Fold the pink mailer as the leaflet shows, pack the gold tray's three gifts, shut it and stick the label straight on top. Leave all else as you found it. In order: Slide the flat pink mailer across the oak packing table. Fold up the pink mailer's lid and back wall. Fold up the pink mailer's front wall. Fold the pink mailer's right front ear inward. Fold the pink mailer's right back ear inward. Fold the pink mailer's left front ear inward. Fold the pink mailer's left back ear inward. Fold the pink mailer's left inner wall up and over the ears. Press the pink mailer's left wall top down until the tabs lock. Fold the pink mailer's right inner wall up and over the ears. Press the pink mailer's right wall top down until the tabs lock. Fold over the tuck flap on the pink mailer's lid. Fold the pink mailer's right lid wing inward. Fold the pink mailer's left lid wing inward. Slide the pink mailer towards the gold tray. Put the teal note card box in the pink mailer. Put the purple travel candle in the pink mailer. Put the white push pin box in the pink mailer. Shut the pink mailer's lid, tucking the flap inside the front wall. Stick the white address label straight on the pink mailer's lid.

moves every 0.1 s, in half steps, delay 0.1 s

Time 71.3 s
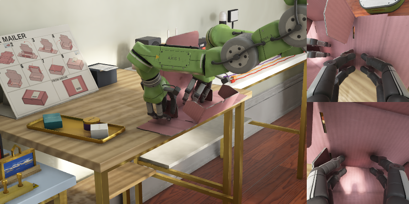C517 R529628666467593516456499410060t518462646i518538646m482538647r482462647e622568632 L504627629525585546449552432012t518514647i518487646m482487646r482514647e554566564

L535504546487496526500
L520504550485496523500m500498501
L505504550482496520500
L494506543481498515500m500497501
Ri500505503 L488504536486498511500
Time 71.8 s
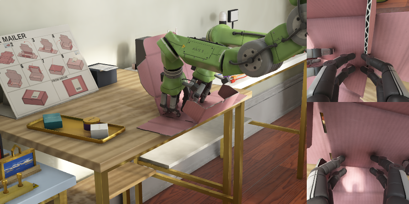C517 R529628666467593516456499410060t518462646i518538646m482538647r482462647e622568632 L511627640504593536440532426012t518514647i518487646m482487647r482514647e564568565

L488504523491498508500
L492502512
Lm500499500
hold
hold
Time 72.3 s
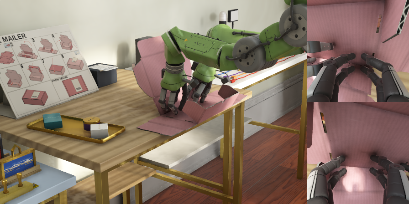C517 R529628666467593516456499410060t518462646i518538646m482538647r482462647e622568632 L510627645498596529439522424012t518514647i518487646m482485647r482514647e562566570

hold
Ri500506503
Rt501498502 L497506503m500500499
Lm500501500
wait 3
Rt500498501
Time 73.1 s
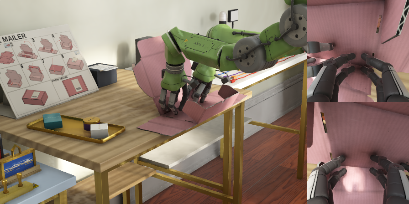C517 R529628666467593516456500410060t519462647i518538647m482538647r482462647e622568632 L510627644498595530439522424012t518514647i518487646m482486647r482514647e562567570

hold
Rt500497500
L496504495502500496500
L497504484505502493500
L499504464513502487500
Ri500506502 L496502447518502480500
L480504444518504478500
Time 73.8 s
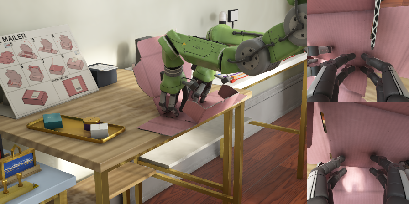C517 R529628666466593515456499410060t518462646i518538647m482538647r482462647e622568632 L510627639505593536440531426012t518514647i518487646m482486647r482514647e563567566

L464504449514504476500t500503500i500496501m500497500r500503500
L453504455507504477500t500508500i500491501m500491500r500508500
L451500452500506477500t500510500i500489500m500489500r500511500
L469492433497508474500t500508500i500491500
L491482409499506470500t500505500e466482481
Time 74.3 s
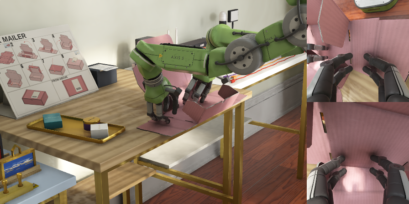C517 R529628666467593515456499410060t518462646i518538646m482538647r482462647e622568632 L502626622528586542447551432031t518524647i518477647m482477647r482523647e552564562

L505478398499506467500e471482474
Re506514498 L506478397499508467500
Rt500498502 L506480402498508468500
L504484417497508471500
L504488445499506480500
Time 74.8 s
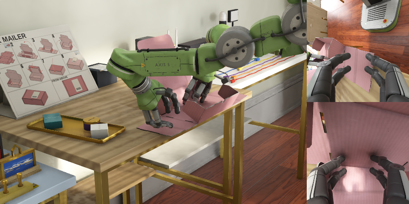C517 R529628666467593516456500410060t518462647i518538646m482538647r482462647e622569632 L504619595553574541459565436035t518526647i518475647m482475647r482525647e544557555

L501494473498504488500
L499500493
Ri500507503
hold
hold
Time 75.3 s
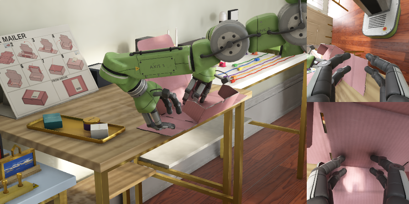C517 R529628666467593516456500410060t518462647i518538646m482538647r482462647e622569632 L505618591557572540461566436035t518526647i518475647m482475647r482525647e542555555

hold
Rt500497501
Rt500497500 L498502504
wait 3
Rt501498501 L538520518509506508500
Ri500508502 L578538532518512516500
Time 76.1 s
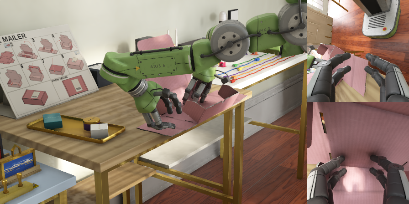C517 R529628666466593515456499410060t518461646i518537647m482538647r482462647e622569632 L505618591557572539461566436035t518526647i518475647m482475647r482525647e542555555

L597546537521516519500
Rt500499501i500509502 L594544540521516519500
L579534544514512514500
L562522548509508508500
L544510551
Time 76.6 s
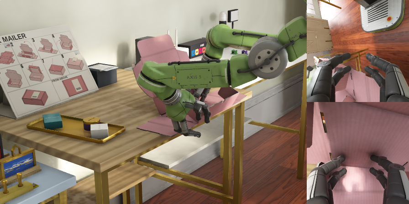C517 R529628666466593516456499410060t518462646i518538646m482538647r482462647e622569632 L528628600551574544443567453035t518526647i518475647m482475647r482525647e568566552

L530502550
L506492542
L484486531
L472486523
L471488521
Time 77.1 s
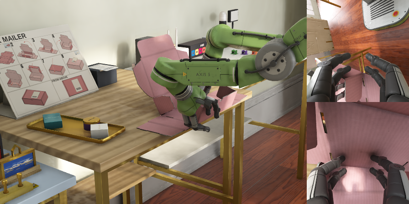C517 R529628666467593516456499410060t518462646i518538646m482538647r482462647e622569632 L534627611550574545441567455035t518526647i518475647m482475647r482525647e571567553

L477494516
L484498513
Rt500497502 L489500509m500499500
Ri500507503
hold
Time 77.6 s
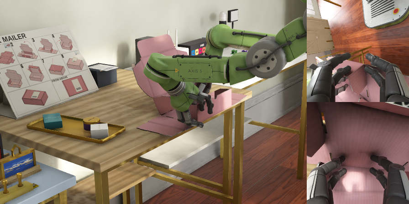C517 R529628666467593516456499410060t518462647i518538646m482538647r482462647e622569632 L530625614551574545442568455035t518526647i518475647m482475647r482525647e566566555

hold
Rt501497501
hold
hold
Rt500497500
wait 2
Ri500508503
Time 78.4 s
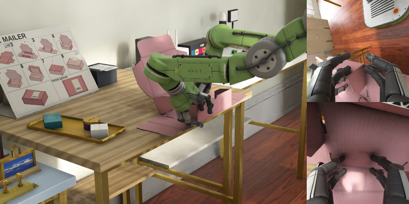C517 R529628666466593516456499410060t518462647i518538647m482538647r482462647e622569632 L530625614551574545441568455035t518526647i518475647m482475647r482525647e566566555

L497502503m500499499
L503506497
L511510491
Ri500509503 L515516477500500500500
Ri500509502 L510518461m500500501
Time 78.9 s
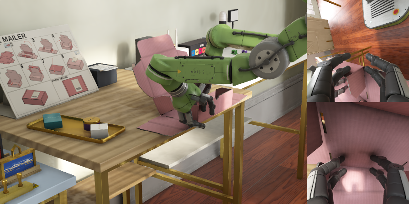C517 R529628666466593515456499410060t518462646i518538647m482538647r482462647e622569632 L532626611550574545441568455035t518526647i518475647m482474646r482525647e570567553

L479510445497498497500m500501501
L441498434494496492500
Rt501497501i500509502 L413482444486490486500
L402470459479486481500
L402466469478486482500
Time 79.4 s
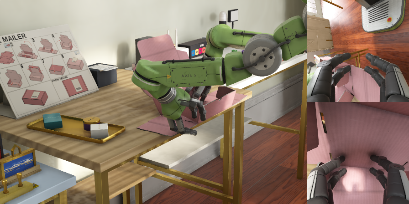C517 R529628666466593516456499410060t518462646i518538646m482538647r482462647e622569632 L518623596554572543451569446035t518526647i518475647m482475647r482525647e557561554

L415468474479488484500
L443478484486492489500
L469490494492494494500
L486498499
L494500502
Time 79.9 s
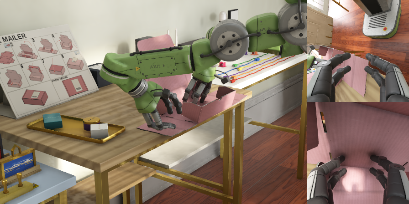C517 R529628666467593516456499410060t519462646i518538646m482538647r482462647e622569632 L505618591558571540462567436035t518526647i518475647m482475647r482525647e542554555

Rt500498502
hold
L498506504
L495528504502500499500
Ri500509503 L495552504505500496500
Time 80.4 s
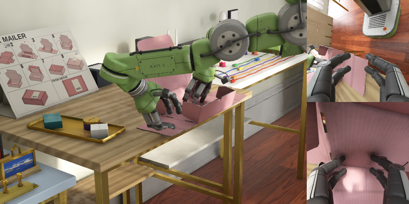C517 R529628666467593516456500410060t518462647i518538646m482538647r482462647e622569632 L505619591557572540461567436035t518526647i518475647m482475647r482525647e542554555

Rt500497501 L496562508503498495500
L500556513505498496500
L509534521
L518512529e521516506
L521498535e528512509
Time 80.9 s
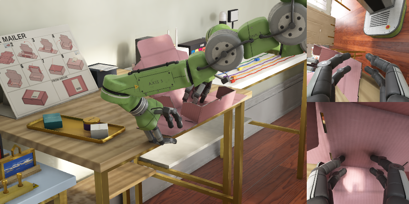C517 R529628666467593516456500410060t518462647i518538646m482538647r482462647e622569632 L506631594559568543464570439035t518526647i518475647m482475647r482525647e539561555

L519490533
Rt500498500 L512478524497500500500
L506468513496500501500
L500462510497500503500
L502460512497500503500
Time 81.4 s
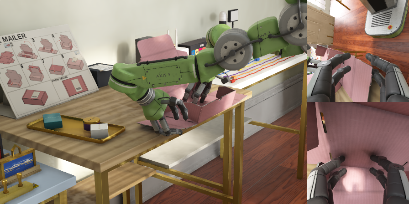C517 R529628666467593515456499410060t518462646i518538647m482538647r482462647e622569632 L511625599558570542463568437035t518526647i518475647m482475647r482526647e545561557

L505454519494502502500
L507450525493502503500
L511450532491502505500r500497499
Ri500510502 L512452540491502505500
L513456544492502506500r500496499
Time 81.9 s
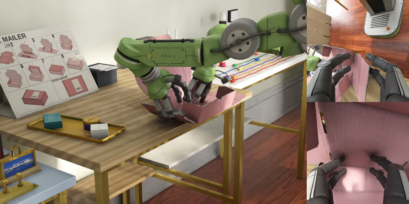C517 R529628666466593515456499410060t518462646i518538647m482538647r482462647e622569632 L514610605555576536459561433035t518526647i518475647m482475647r482528647e551553559

L512460547492502506500r500496499
L514466553491502505500r500495499
L517472556489502506500
L519480555492500506500
Rt501498502 L517486553494500505500r500496499
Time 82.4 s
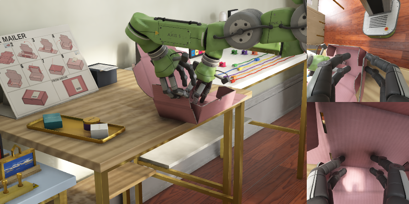C517 R529628666466593515456499410060t518462646i518538646m482538647r482462647e622569632 L519601618550582529454553428035t518526647i518475647m482475647r482525647e554548563

L516494551495502504500
L515498550498500504500
Re507508497 L512502550502498506500e507516512
Re507506497 L511508548503498507500r500498500e510522510
L511514548506498508500
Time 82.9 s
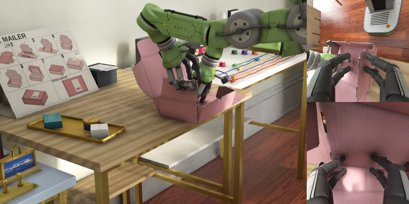C517 R529628666467593516456500410060t519463647i518539646m482538647r482462647e622569632 L523600629545585527452549428035t518526647i518475647m482475647r482524646e556549567

L507518541505498506500r500499500
L491508502503498503500
Rt500497501i500509503 L473492463503500500500t500502500i500497500m500497500r500502500
L462490441506500498500t500507500i500492500m500492500r500509501
R504542499i500508503 L457492437506498495500i500493500r500510501
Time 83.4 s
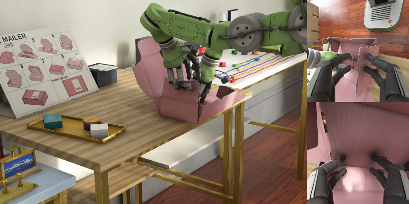C517 R529628666467593516456500410060t519463647i518539646m482538647r482462647e622568632 L521600629542585531451550429038t518527647i518473647m482473647r482525646e557552566

R506530501 L450498435508498494500r500509500
R506516501t500502500i500502502m500497500r500503500 L445502436512500493500r500506500
R504490502t500508500i500493500m500491500r500509500 L439510434516498492500r500501500
R505460503t500512499i500488499m500488499r500512499 L435520429521496491500r500499500
R507418505t500511500i500487499m500489500r500511500 L432532426528496490500r500498500
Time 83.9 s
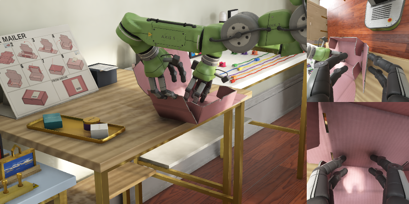C517 R529626666468593515456499410053t518467647i518536648m482533647r482467647e622568632 L507601612547578542456562435049t518533647i518467647m482467647r482535647e552550560

R515400506500500497500i500494500m500494500r500505500 L438544430531494490500
R532424518493506488500t500501500i500498500m500499500r500501500 L461572452529492494500
R550458529485516479500t500507498i500490498m500491498r500509498 L485590476524492501500
R559486535481520474500t500501500i500497500m500498500r500502500 L501566494513496503500
R561500533483520473500i500499500
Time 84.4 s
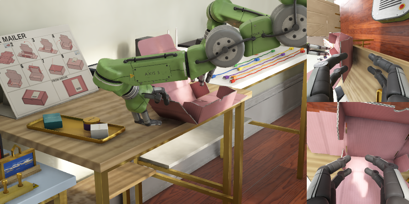C517 R536608670478597511449499414029t518478646i518523646m482522646r482478646e622561634 L495617599548561562463579451050t518533647i518467647m482467647r482534647e540557553

R553520527487516477500 L504502502500498503500
R539536520490512482500t500503500i500497500m500497500r500502500e489504514 Le504502499
R520548509t500506500i500495500m500495500r500505500 L503500500
R507550502499502496500i500495500m500495500
R501542502t500506500i500495500m500495500r500505500
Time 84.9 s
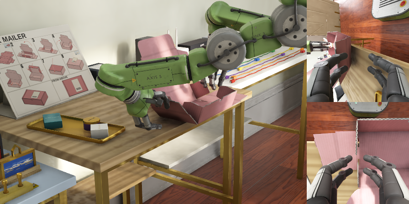C517 R546617675494600504440499420023t518481647i518520647m482520647r482480647e619560638 L496618600547562563463579451050t518533647i518467647m482467647r482534647e540559552

R500532500t500506500i500495500m500495500r500505500
R500522500t500506500i500495500m500495500r500505500
R503516500t500506500i500495500m500495500r500505500
R503508500t500506500i500495500m500495500r500505500
Rt500506500i500495500m500495500r500505500
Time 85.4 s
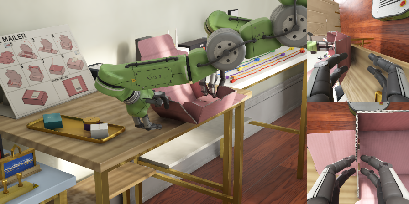C517 R546624676494600504440500420008t518490647i518513647m482513647r482487647e618562638 L496618600547562563463579451050t518533647i518467647m482467647r482534647e540559552

Rt500505500i500494500m500494500r500505500
Ri500494500m500494500r500505500
Rt500501500i500499500m500495500r500505500
Rt500504498i500495497m500496498r500504498
R503508500t500510495i500487494m500489494r500511494
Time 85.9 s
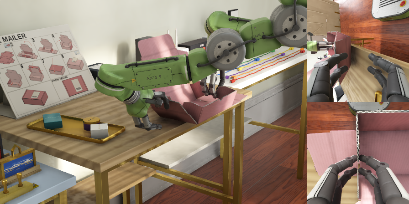C517 R546624676494600504440500420001t518493648i518510648m482508648r482491648e619562638 L496619600547562563463579451050t518533647i518467647m482467647r482534647e540559552

R503514500t500509496r500511495
R504522499t500502499i500496499m500497499r500503499
R504528499t500498501i500501501m500502502r500499502
R504524499t501497501i500502501m500503502r500498502
Rt501497501i500503501m500503501r500497501
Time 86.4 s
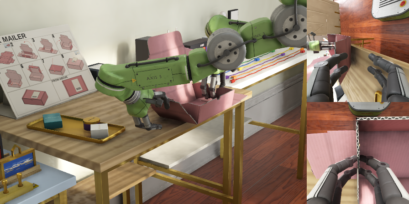C517 R547628675494600504440500420001t518493647i518510648m482508647r482491647e619563638 L496619600547562563463579451050t518533647i518467647m482467647r482534647e540559552

R502498499t500497500i500504500m500503500r500497500
R503490497t500493499i500507499m500505499r500494499
R503484497t500493499m500506499
R503480500t500506499i500494499m500494499r500506499
R503482500t500506500i500494500m500494500r500506500
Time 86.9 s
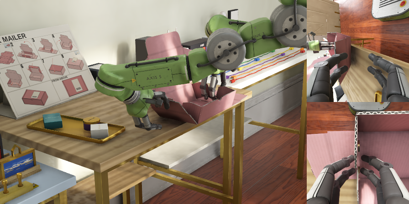C517 R547626675494600504440500420013t519487647i518515647m482513647r482486647e619563637 L496619600547562563463579451050t518533647i518467647m482467647r482534647e540559552

R503484500
R503490500t500505500i500494500m500495500r500506500
Ri500494499m500498499r500502499
Rt500502499i500498499m500497499r500503499
R500498500t500506496i500491495m500489495r500510495
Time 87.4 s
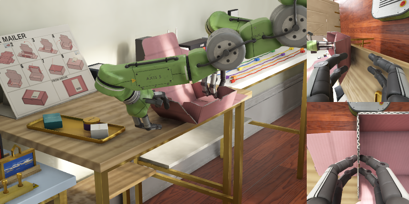C517 R547624675494600504440500420000t519493648i518509648m482508647r482491648e619562637 L496619600547562563463579451050t518533647i518467647m482467647r482534647e540559552

Rt500511493i500483491m500482491r500518491
Rt500514492i500479489m500478488r500522488
Ri500480490
Rt500513494m500480489r500521489
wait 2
R504498499 L504498499
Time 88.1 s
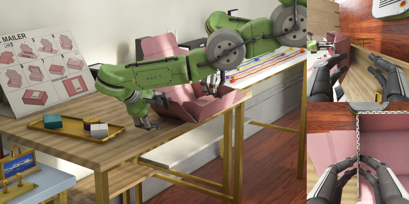C517 R546624675494600504440500420000t519495646i518508646m482506647r482493647e619562637 L496619600547562563463579451050t518533647i518467647m482467647r482534647e540559552

R507496499 L507496497
R509496498 L506494495
hold
hold
hold
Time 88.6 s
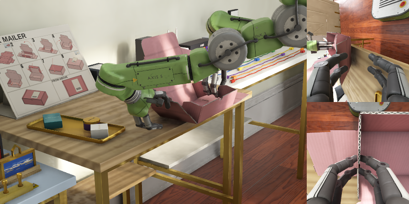C517 R547624675494600504440500420000t519495646i518508646m482506646r482493647e620562637 L496618599547562563463579451050t518533647i518467647m482467647r482534647e541559552

R499500498
R498502494 L503498500
R491508486
R489514480
R491518486
R497526493
